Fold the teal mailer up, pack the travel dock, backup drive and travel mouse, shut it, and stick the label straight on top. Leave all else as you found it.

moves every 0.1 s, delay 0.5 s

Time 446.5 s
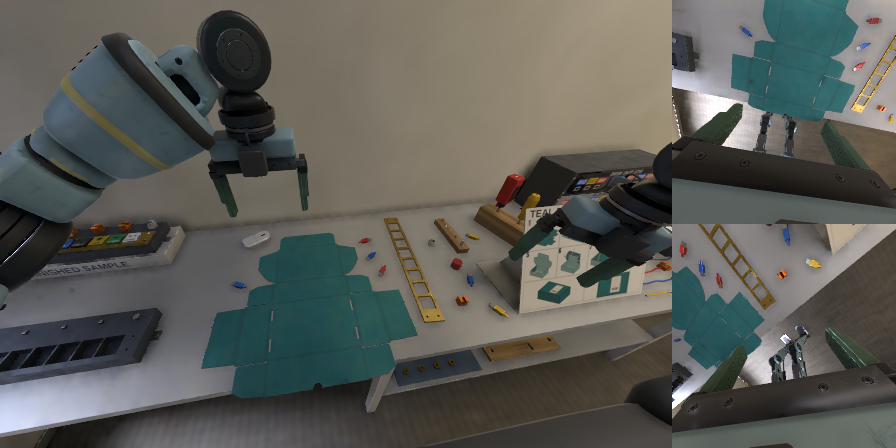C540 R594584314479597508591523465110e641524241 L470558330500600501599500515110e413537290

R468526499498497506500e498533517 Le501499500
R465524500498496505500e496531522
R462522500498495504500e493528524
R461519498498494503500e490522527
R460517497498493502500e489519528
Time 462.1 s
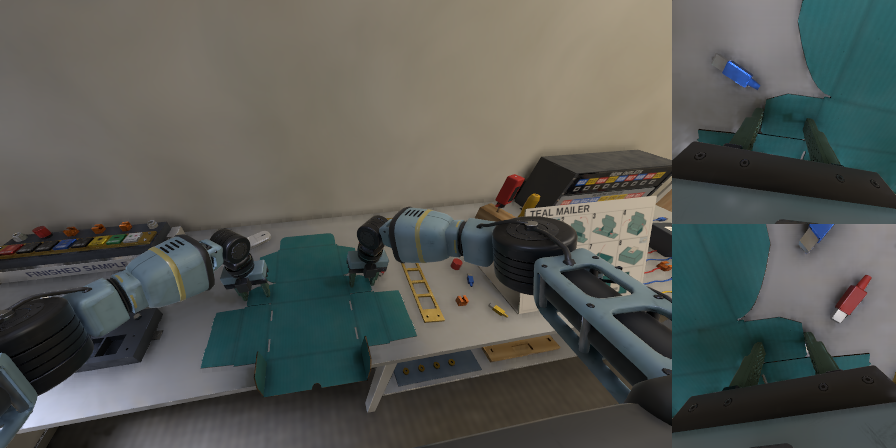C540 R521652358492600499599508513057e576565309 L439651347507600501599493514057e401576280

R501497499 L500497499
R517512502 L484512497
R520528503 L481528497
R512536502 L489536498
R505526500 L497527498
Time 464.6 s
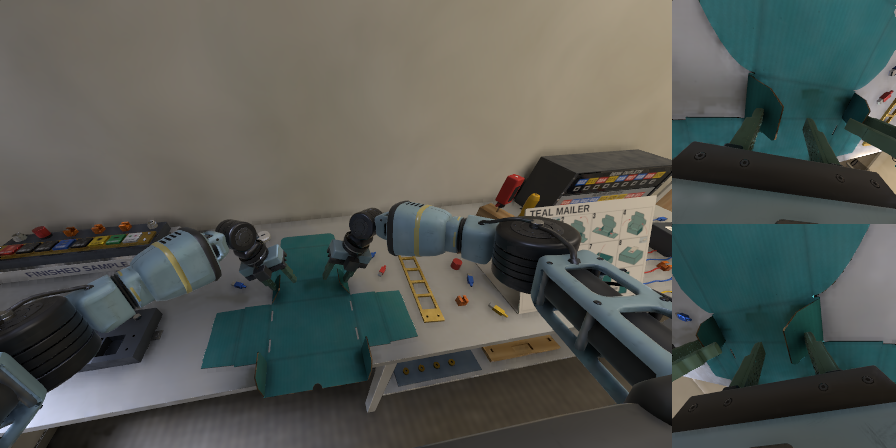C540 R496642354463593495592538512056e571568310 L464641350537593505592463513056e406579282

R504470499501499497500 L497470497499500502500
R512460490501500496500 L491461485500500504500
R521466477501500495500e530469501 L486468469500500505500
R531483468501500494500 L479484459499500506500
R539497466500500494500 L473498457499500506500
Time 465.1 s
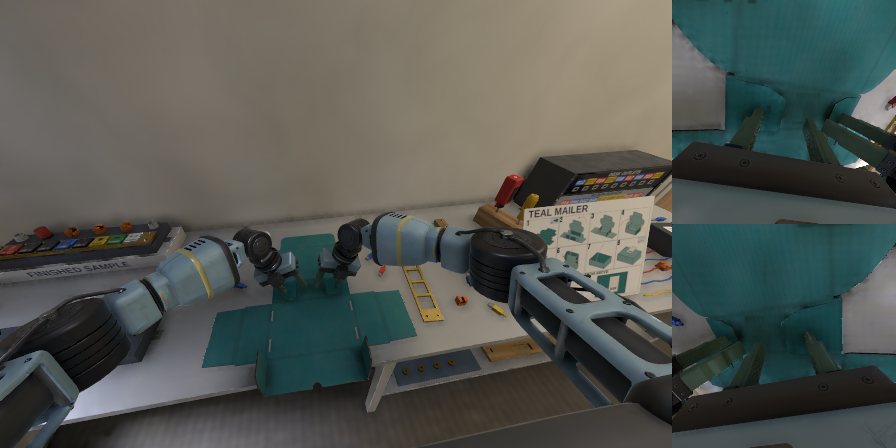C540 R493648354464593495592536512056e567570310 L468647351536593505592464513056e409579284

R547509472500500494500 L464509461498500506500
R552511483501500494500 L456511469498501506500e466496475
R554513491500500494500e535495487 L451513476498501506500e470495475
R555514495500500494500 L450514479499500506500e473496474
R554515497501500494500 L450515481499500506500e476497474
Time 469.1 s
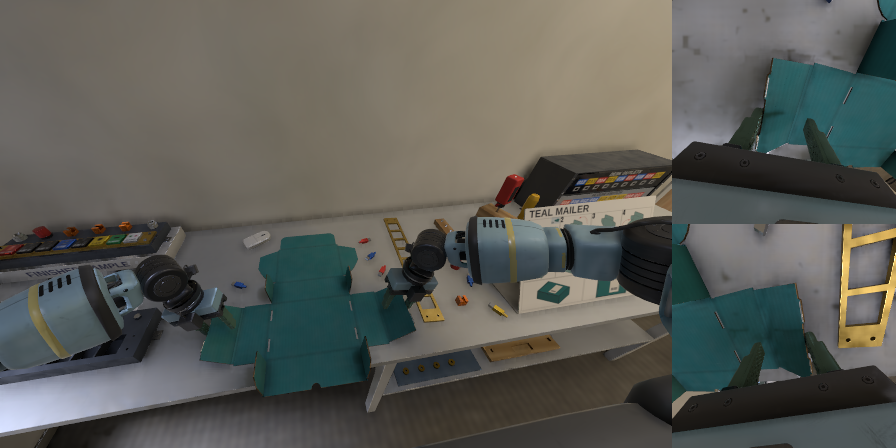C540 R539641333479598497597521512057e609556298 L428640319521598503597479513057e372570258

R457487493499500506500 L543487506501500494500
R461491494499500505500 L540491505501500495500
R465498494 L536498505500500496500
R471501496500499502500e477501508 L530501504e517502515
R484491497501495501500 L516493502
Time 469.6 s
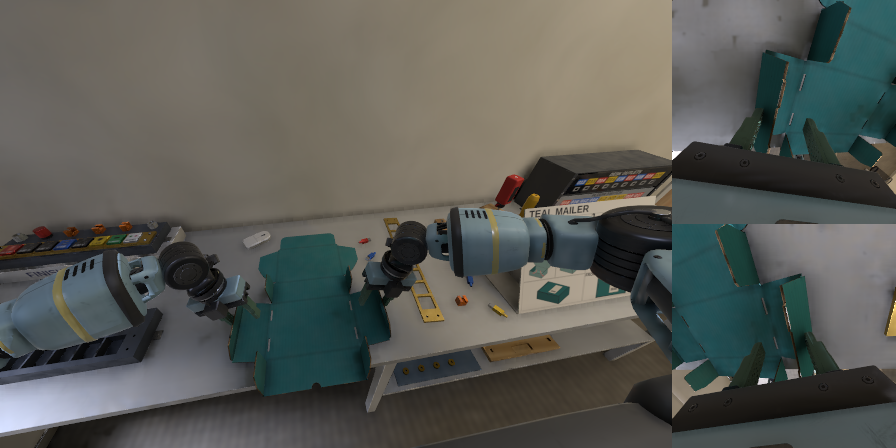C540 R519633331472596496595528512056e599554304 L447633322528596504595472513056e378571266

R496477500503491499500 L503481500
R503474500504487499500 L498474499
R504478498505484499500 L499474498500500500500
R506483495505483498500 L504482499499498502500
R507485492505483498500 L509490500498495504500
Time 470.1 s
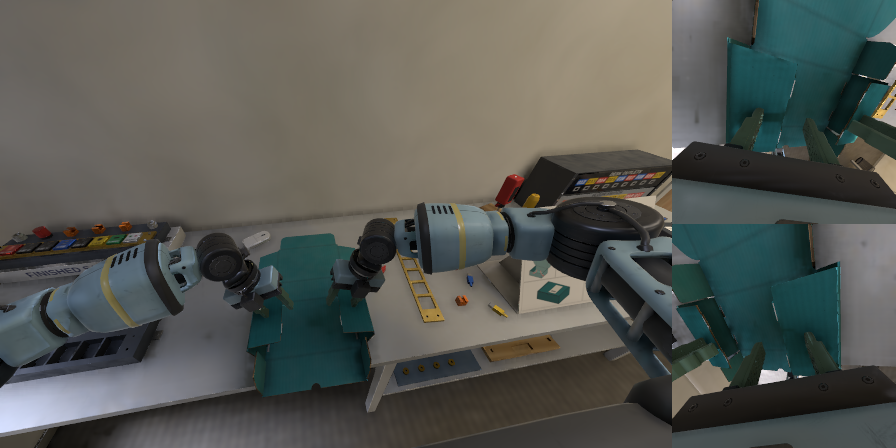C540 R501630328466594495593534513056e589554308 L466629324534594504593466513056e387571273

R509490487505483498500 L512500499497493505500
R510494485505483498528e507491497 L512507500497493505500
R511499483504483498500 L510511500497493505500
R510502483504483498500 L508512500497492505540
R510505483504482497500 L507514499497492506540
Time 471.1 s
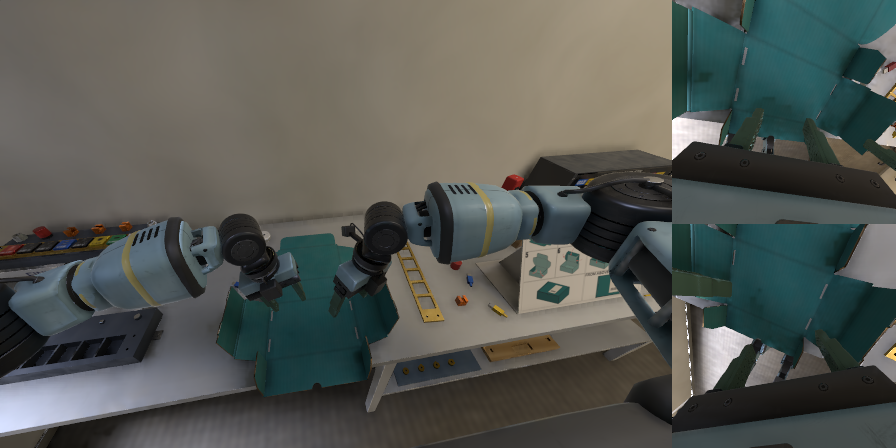C540 R507616318476597495570521568084e594546306 L472622323522598503593478530064e396567281

R510509486503482498500 L502515499499492506500
R509511488502482498500 L502514499499492505500
R508516489502483498500 L502516498499493505500
R506517492502483498500 L502515499499493505500
R505518495502482498500 L502515499499492506500
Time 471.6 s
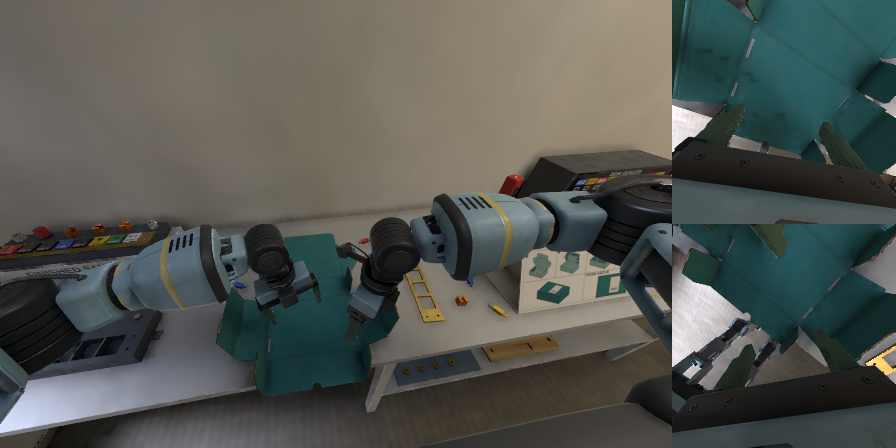C540 R513619308482598494545513589084e597545305 L475630322511599501589490544104e403569284

R504519497502482498500 L502514499499492506500
R503520498502482498500 L502508500
R503519498501484498500
R502511499501490499500
hold
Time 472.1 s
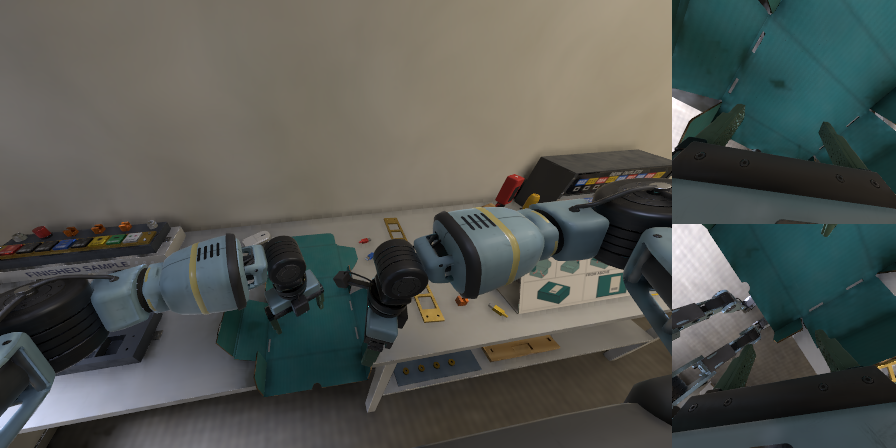C540 R517627303488599494513508599084e596548305 L476638322501600500582499557104e409572286

hold
hold
R497518502495500499500 L500519500
R494534503491500499500e484519505 L500536500500499500500e507516497
R495533503493500499500 L500537499e508516497
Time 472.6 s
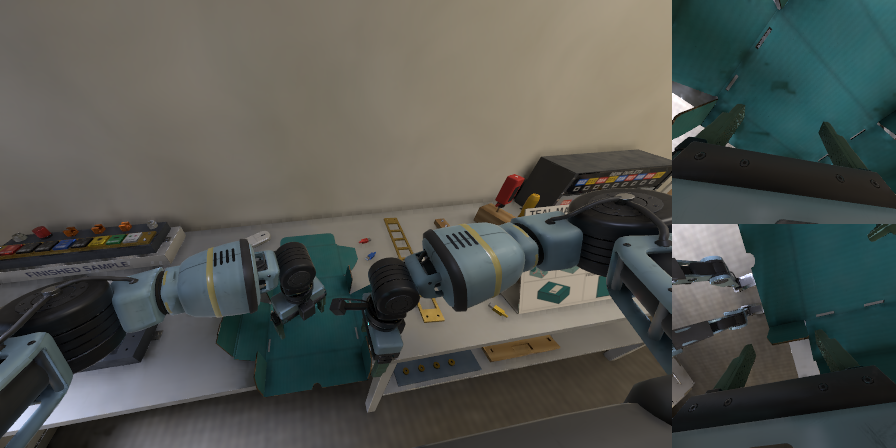C540 R518635302492599494487505599084e594552306 L477641322497600500579503561104e411573286

R497520504 L501524501
R498509506498500500500 L500514499
R498503511496500500500 L499514498
R498497515491500499500
R499494515487500498500
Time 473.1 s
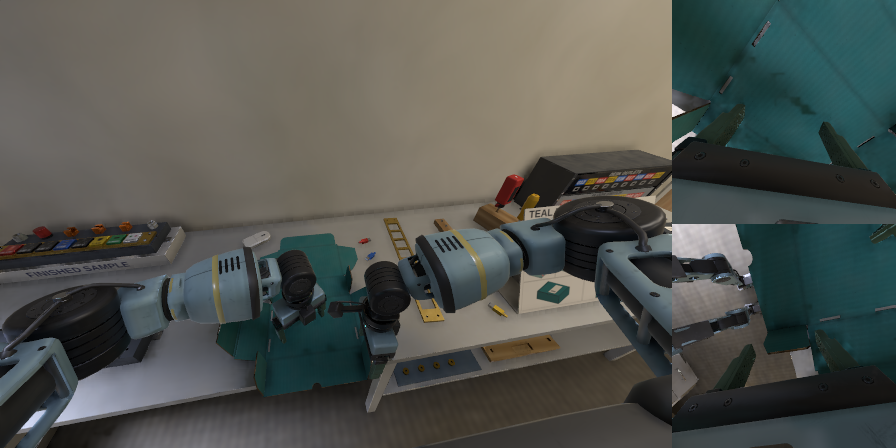C540 R517644302493599486487514598084e590557307 L477651322496600499579503561104e413578285

R498493516487500498500
R498492517490500499500
R497489518501500500500
R497486520512500502500
R497486520518501503500
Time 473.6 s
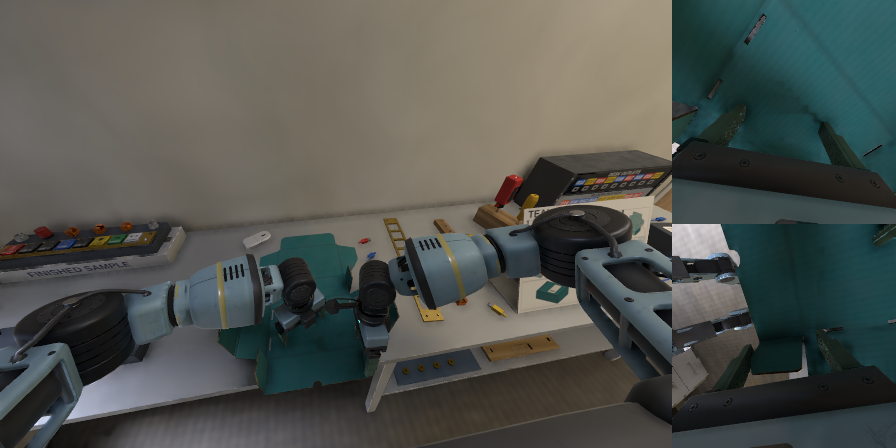C540 R516647307495597474487525596086e586560309 L477652324498600501579501562102e413579286

R498488520520501503500e509479500
R498490521520500503500
R498491522518500503500
R498495523512500502500
R498500524
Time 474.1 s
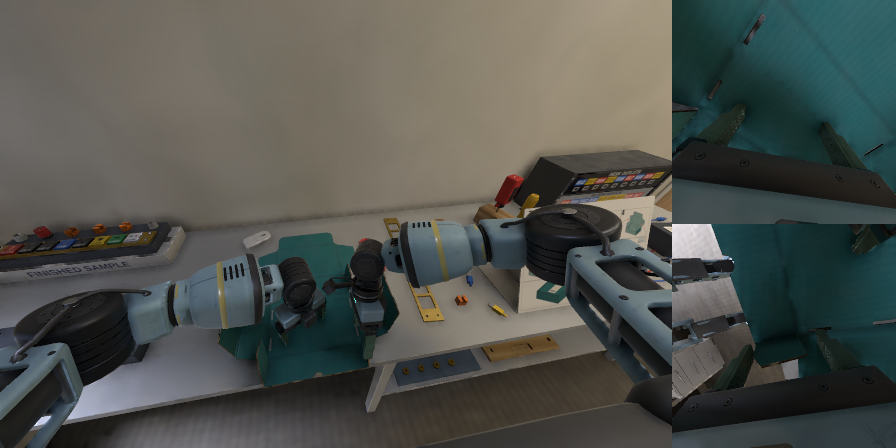C540 R515641313495596472487527595086e586557309 L477652324498600501578501562103e413579286

R498504524
R498507522
R499509519
R499510516 L499510497
R500509510 L499491497
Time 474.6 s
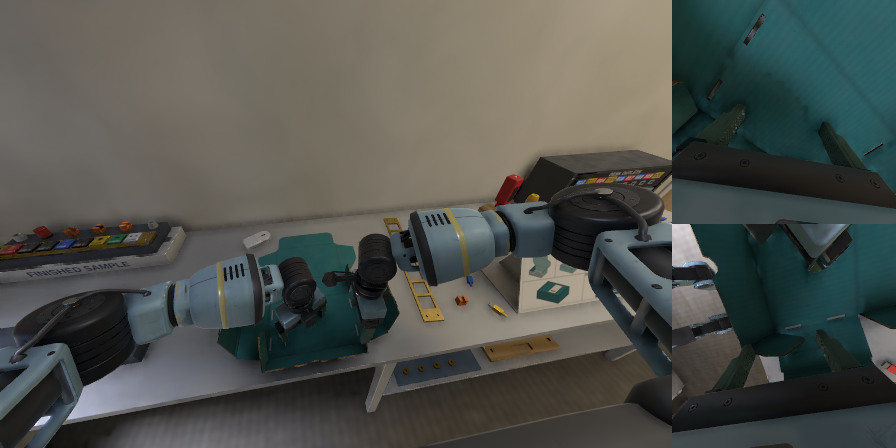C540 R514635321492600496486503599085e588551309 L477652324498600502578501562103e413579286

L499468496
L501447497500497501500e493472506
L503445492500493501500e494471506
L511460477499489501500e497482504
R502506500502500500500 L517479464499488500500e501496502
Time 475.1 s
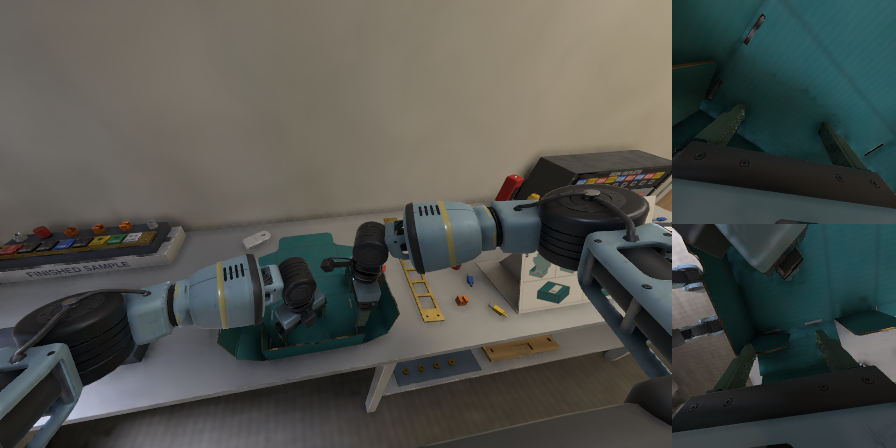C540 R513635330492600497486502599084e585552309 L477652323498600501578501562104e413578285

L514502465500492500500e502506499
L507522475
L502540490
L500547504
L498541515
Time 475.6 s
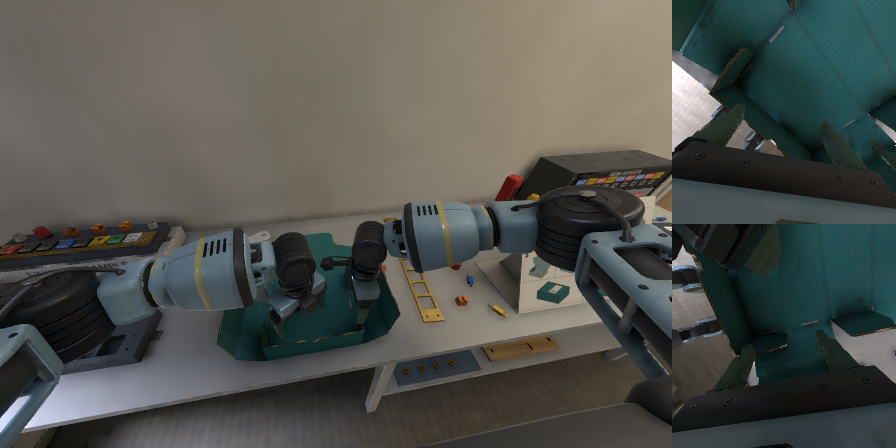C540 R513636330491600497487502599084e585552309 L480629315497600500570503571104e410568287

R501504501 L497530522
R499491507 L498524516
R496478516503500500500e497485501 L500521506e506507499
R493477530504500501500e490486503 L500514500
R493489542503500500500
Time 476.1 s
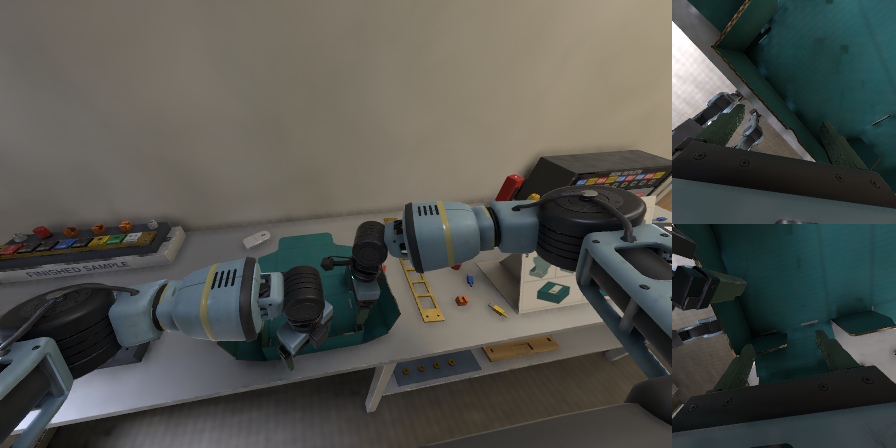C540 R513636330491600497487502599084e585552309 L482645308496600500567503574104e413579285

R494498550502500500500
R495504548
R497514536502500501500
R501523522
R502517512
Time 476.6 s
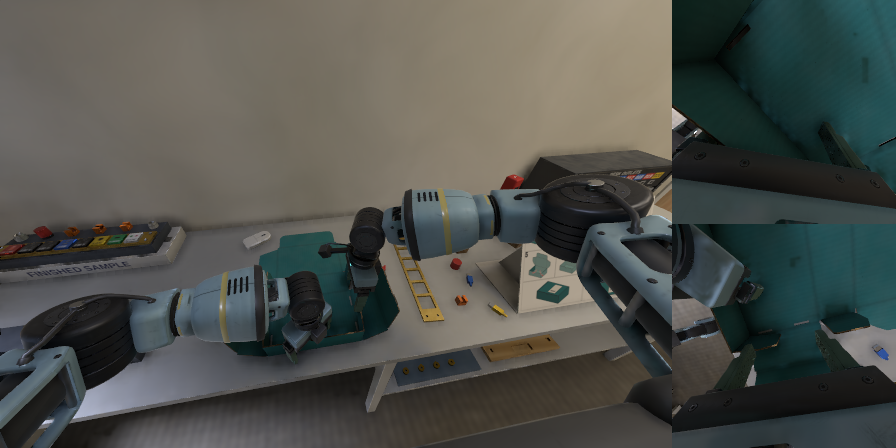C540 R511628340491600501487498599084e581549311 L482653315498600503567499574103e414581285

R501506505501500500500
R500501502
hold
R500504503501500500500e499498500
R500519508505499501500e498505500
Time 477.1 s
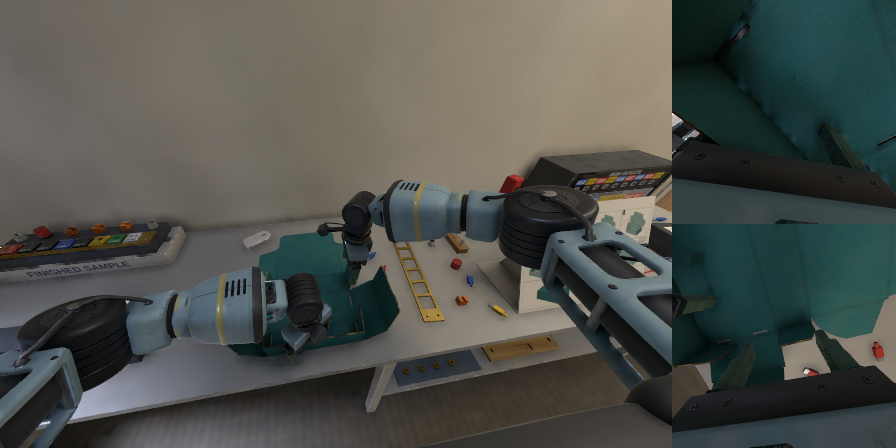C540 R510634358491600503487496599084e573556312 L482653314499600503567498574103e413581284

R499534513509498502500e496515499
R499534509507498501500
R499522502
R501510495502500501500
R503504490503501501500
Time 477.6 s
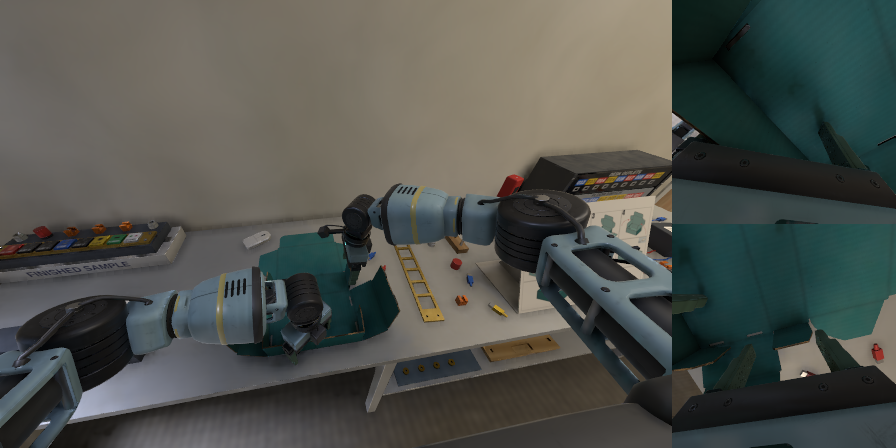C540 R510635359491599506487493599084e572556312 L482653314499600503567498574103e413581285

R504498491509501501500
R503497489512500502500
R502496487512499502500
R502495485509500502500
R502492483499500500500e507489500 L498512499
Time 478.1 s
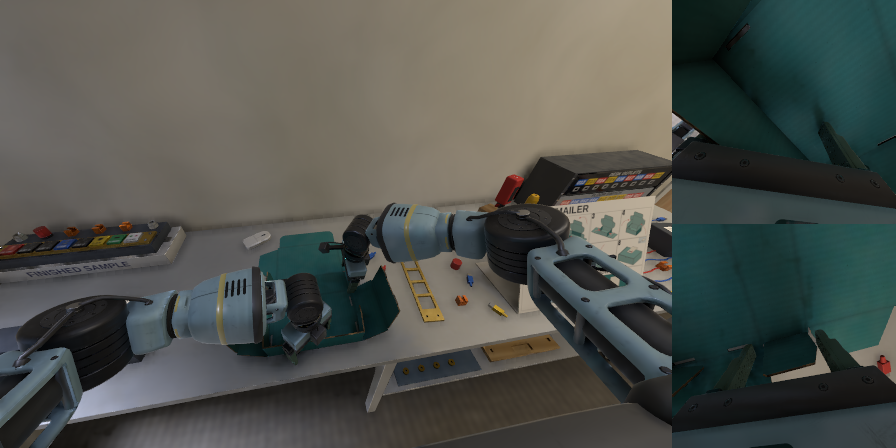C540 R510647360489598515485483597085e574561311 L482653314499600503567498574103e413581284

R503489482488500498500e500486501
R503490482481500497500
R503491482479499496500
R503494481479499496500
R503494480480500497500
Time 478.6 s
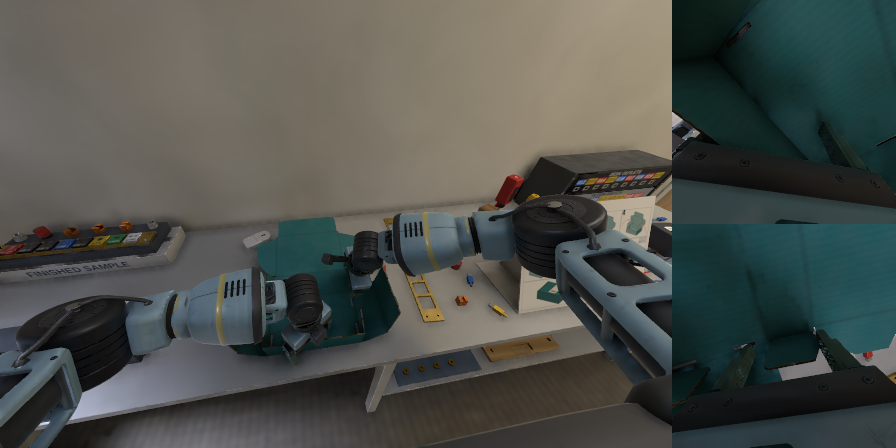C540 R511644355486593535486463592087e581555310 L482653314500600503567498574103e413581284

R504497479481500497500
R504499478482499496500
R505504478486499497500
R504509478
R505512479e506502499
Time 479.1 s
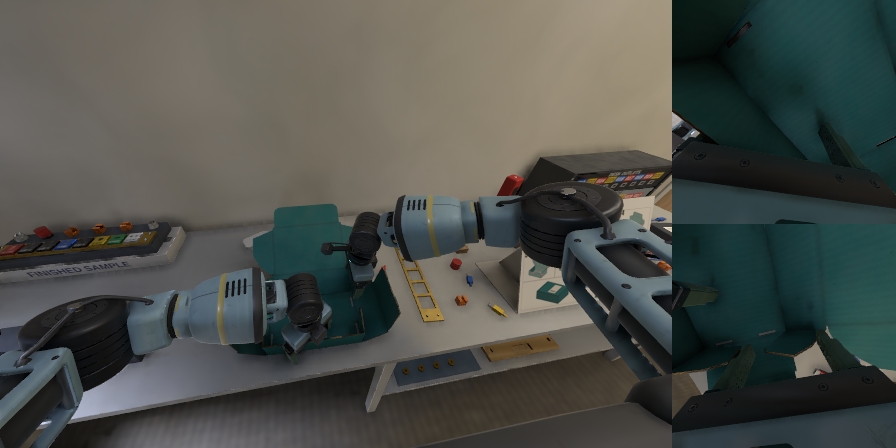C540 R512636348490599507485492599086e580552311 L482653314500600503567498574103e413581285

R505514482497500499500e505501499
R504514488502500500500
R504514493506500501491
R503512498504500501500
R502513499501500500500
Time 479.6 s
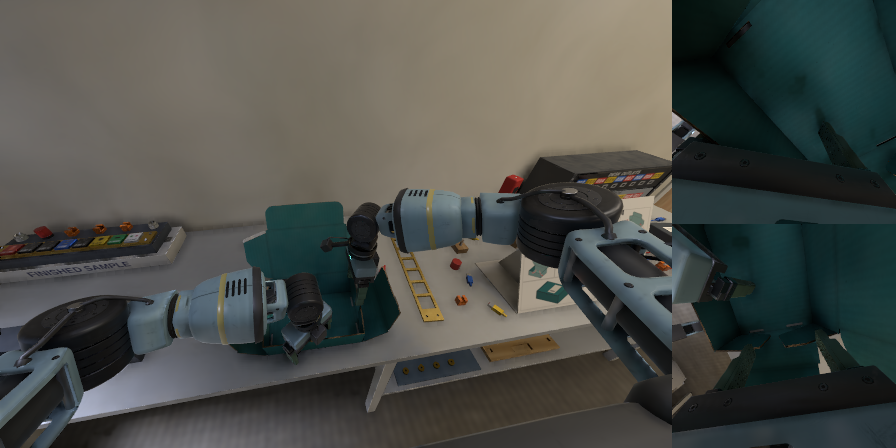C540 R513634339493599490485509598084e581552311 L482653315499600503567498574103e413581285

hold
R502511499499500499500
hold
hold
hold
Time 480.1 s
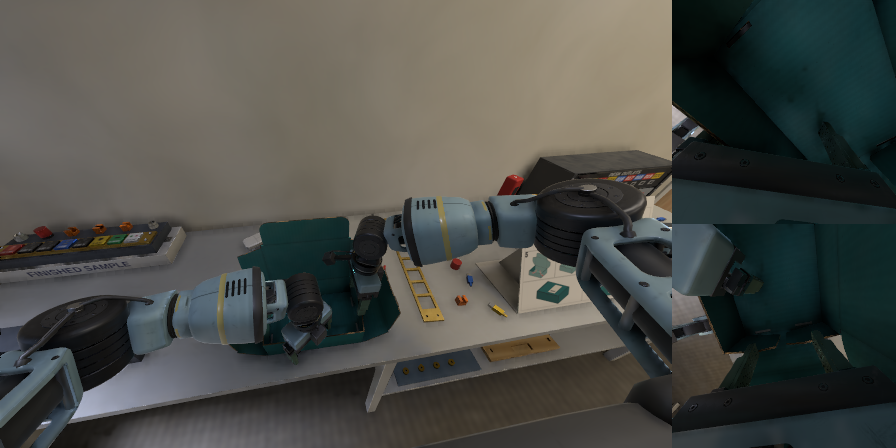C540 R513635335491600498484500599073e584550310 L482653314500600503567498574103e413581285

hold
L499490500
L500469500496500504460
L502454501498501502460
L500454498499503500460e494475507
L494456499500507498460e486474503
L486457503500511495460
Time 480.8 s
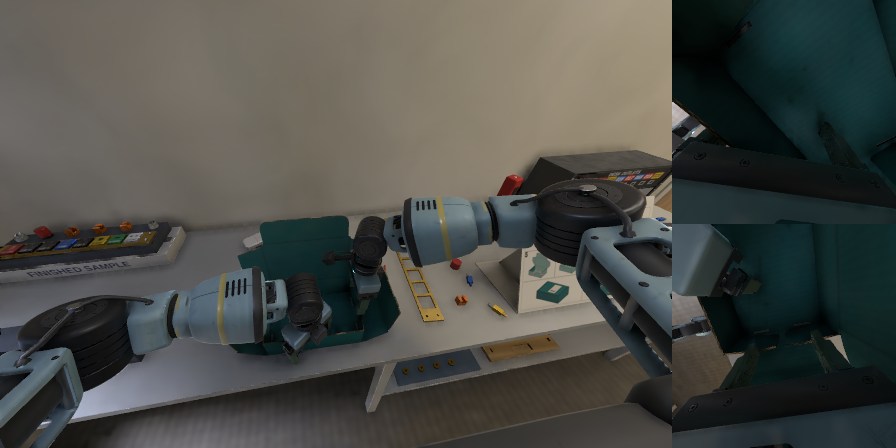C540 R513635335491600499484499599073e584550310 L482651314498600502567500574104e413580285

R500511498 L473466508500513494460
L461478511501513494471
L456485512502514494500
L454489513502514494500
L453493512502513494500
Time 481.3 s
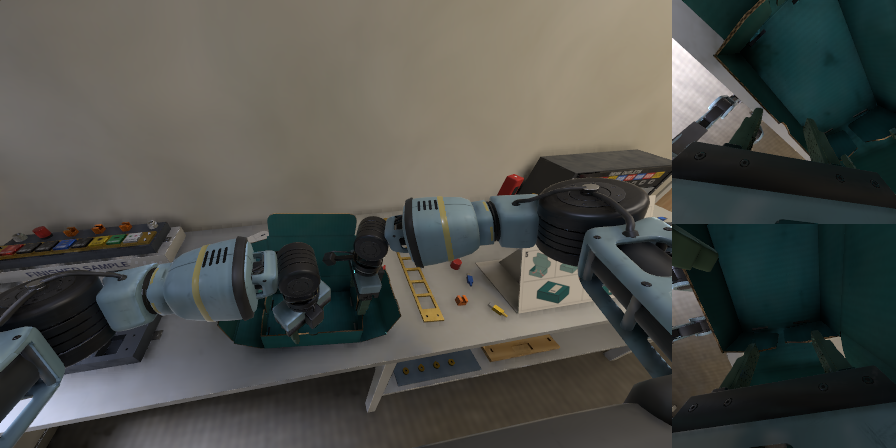C540 R514635335491600500485499599074e584550310 L480627314501600501574499567043e407568287

L453496510502513494500e465494473
L452500507502513495500e468495471
L452503504503513495500e471498470
L452506502504513494500
L453508501504513494500
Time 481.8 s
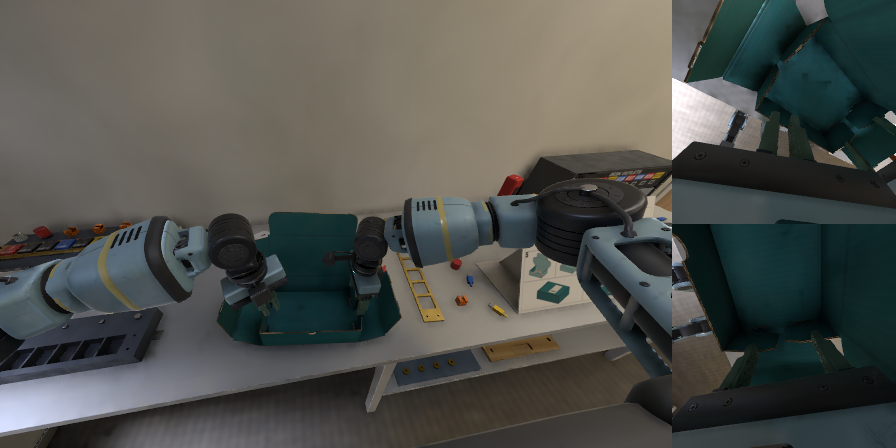C540 R513636335491600500485499599073e584550310 L457618319513599502588487546014e386564275

L456507501503512495500
L462506501503510496500
L478505501502506498500
hold
L501501501500501500500
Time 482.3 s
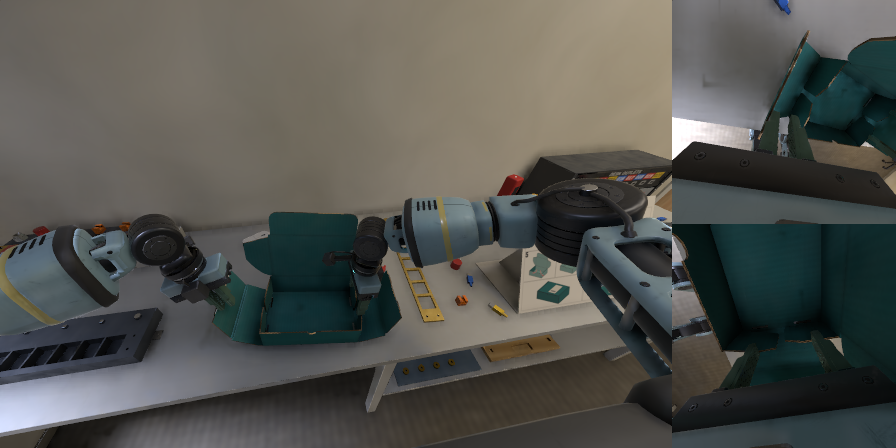C540 R513635335491600499485499599073e584550310 L431619321525597504594475523014e370563258

hold
hold
hold
L500501501
L500501502
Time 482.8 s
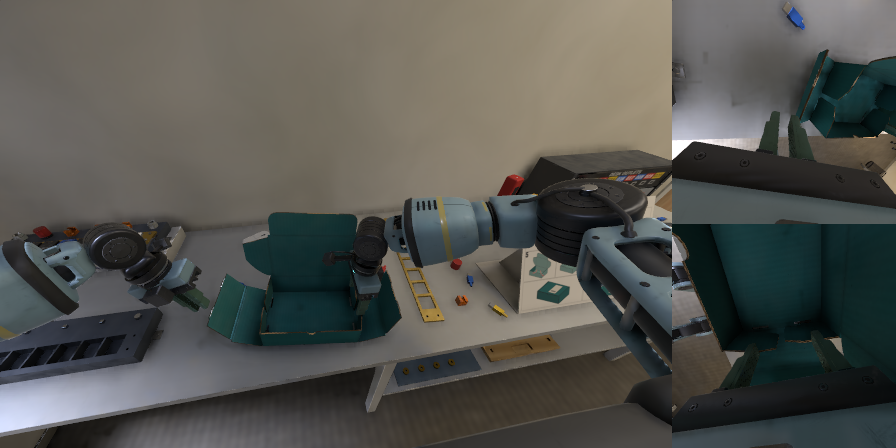C540 R513635335491600499485499599073e584550310 L421621321529596504595470513014e366563252

L500502502
hold
hold
hold
L500511508500502500500
L499521516500504500500
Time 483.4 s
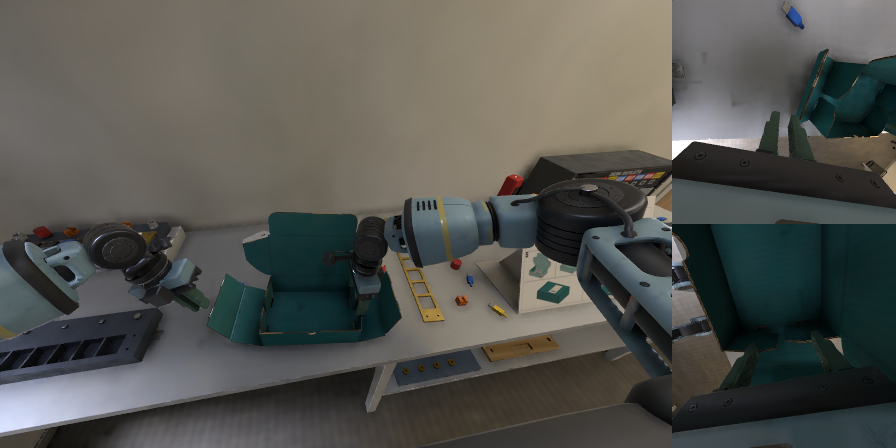C540 R513635335491600499485499599073e584550310 L421621321529596504595471512014e366563253

L499526519499506500500
L502524517500506500500e513508516
L514517511500503498500e511506513
L526508506501501496500
L528501502500500495500
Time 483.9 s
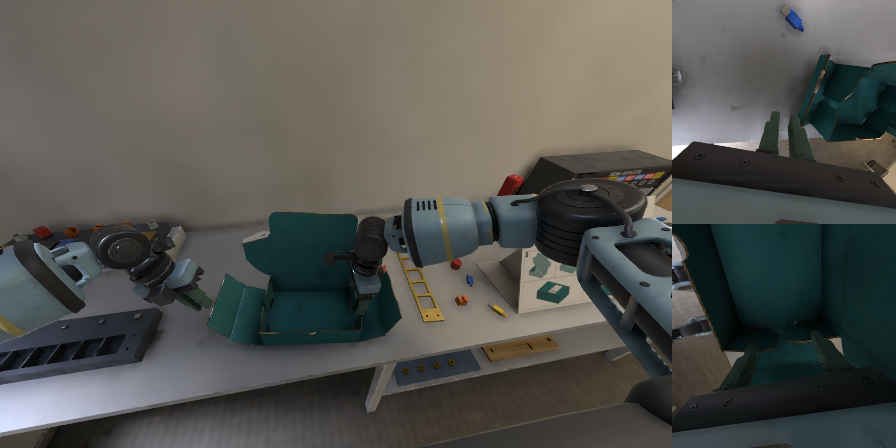C540 R513635335491600499485499599073e584550310 L421625325529596503595470510014e368565255

L524495502500500494514
L520492502500500494500
R502511498499500499500 L520492502501500495529
L525496504504498500500
L529500506507497505521
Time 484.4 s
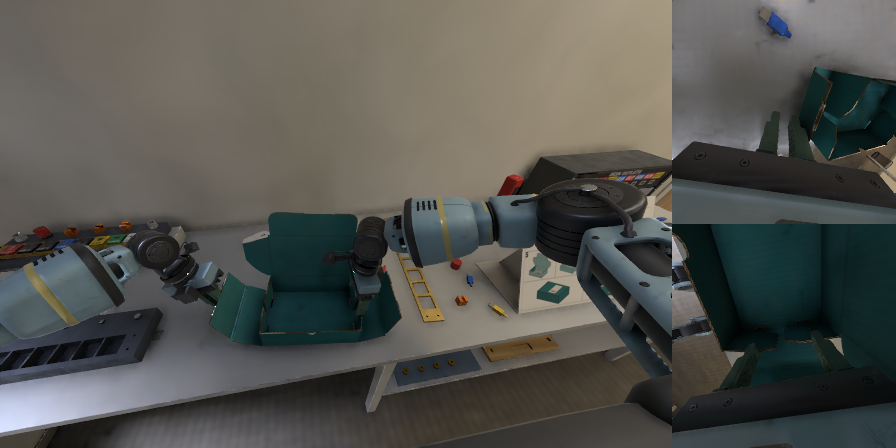C540 R513635335491600499485499599073e584550310 L429632329534594501594466504014e374570262

L525504507508497507500
L518507507507497506500
L514508507507497506500e507499508
L514508507508497507500
L517509509510497509500
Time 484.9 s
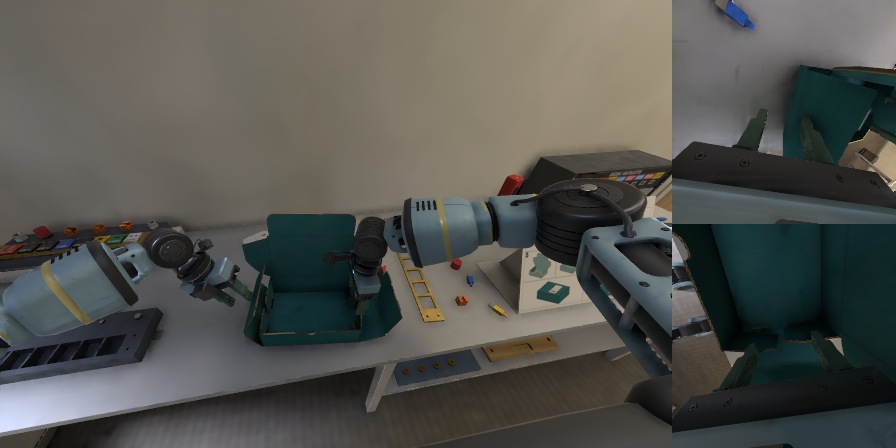C540 R513635335491600500485499599073e584550310 L442629331537593508593463504059e377570265

L520513509511497511494
L517517507512497512500
L511519506513498512484
L504520505515498510500
L499521505515498509494
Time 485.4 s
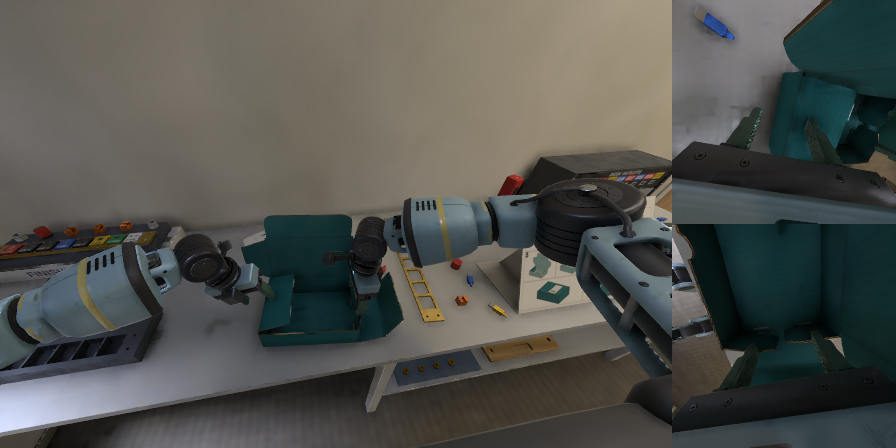C540 R513635335491600499485499599074e584550310 L450633334523594524597475505062e382571269

L498522504513499508500e507514499
L497521503510499507460e507512500
L493512502
L493505500501500501500
L494503500
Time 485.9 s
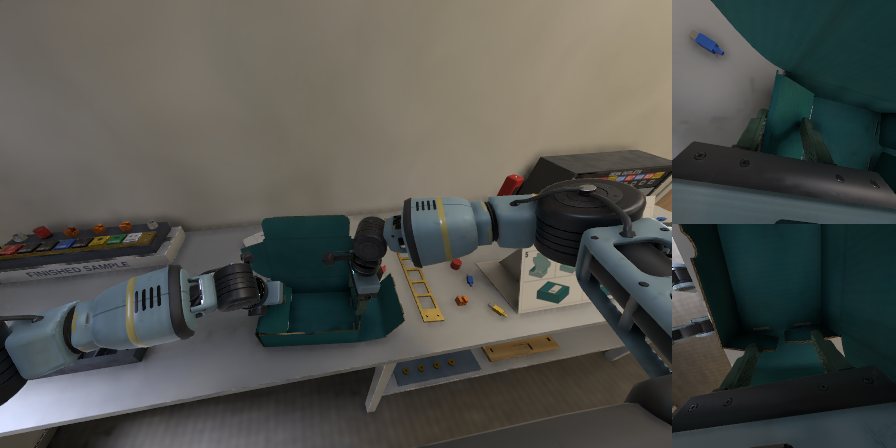C540 R513635335491600499485499599073e584550310 L455642337503588548600493505040e389577272

L494502500
hold
L495501500499500502490
L495502500499500503490
L496504500499500503490
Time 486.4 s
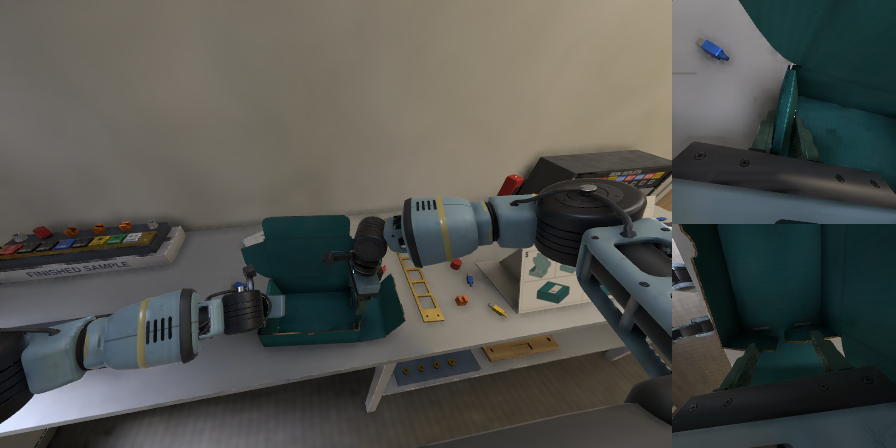C540 R513635335491600499485499599073e584550310 L453646338499582557600498505023e389580271

L496507500
L496510500
L496513500
L496516500
hold
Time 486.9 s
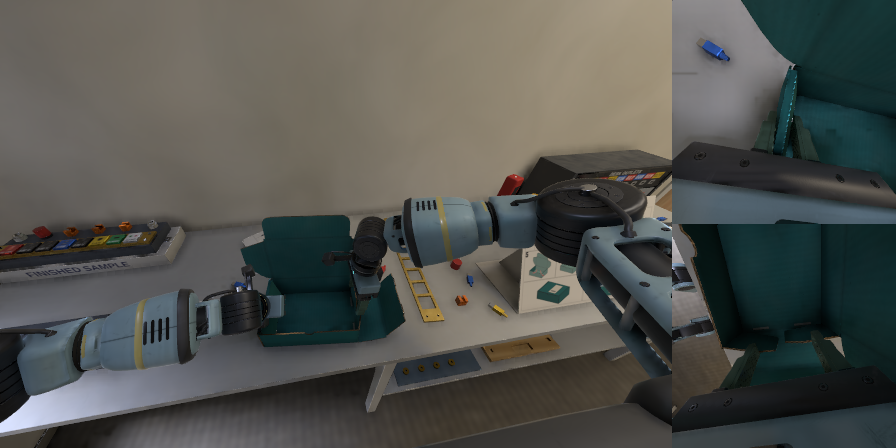C540 R513635335491600499485499599073e584550310 L453646338499582557600498505021e388580271

L496517500
hold
hold
L496512500497500502510
L496508500497500502490
